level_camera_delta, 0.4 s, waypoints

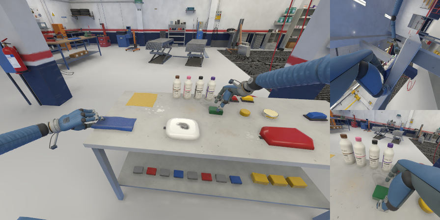R 399 515 800, -36 93 8, 22 0 98, 61, tips 26 15 198, 26 134 200, 10 70 120, -18 64 106. L -463 580 683, 60 51 62, -69 72 7, 26, tips 26 -37 198, 28 -108 200, 11 -70 119, -18 -65 106. Camera 589, 0 58 82, 100 0 0

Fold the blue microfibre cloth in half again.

R504537504501499500483t500512500i500489500m500500499r500500500 L494484500500500499496t500500500i501508500m500500500r500500500
